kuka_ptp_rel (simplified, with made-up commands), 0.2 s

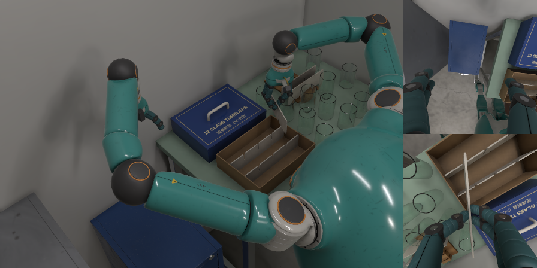R joints 97 79 -57 122 100 -91 9, 430 -207 956, 4 7 -100, 52 85 8, 0, tips 0 -8 145, 12 6 147, -12 7 146. L joints 132 72 -89 84 -67 98 -49, 540 254 1077, 0 0 -100, 0 -100 0, 126, tips 0 75 145, 12 -74 147, -12 -74 147. Torso joints 413. Base. Camera -235 689 1968, 53 -45 -72, -70 -70 -8

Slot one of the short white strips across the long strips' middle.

R: PTP_REL {A1 1.61, A2 -5.07, A3 0.07, A4 2.25, A5 -0.12, A6 -1.08, A7 -0.93}
L: PTP_REL {A1 0.07, A2 0.00, A3 0.02, A4 -0.08, A5 0.00, A6 0.06, A7 -0.05}
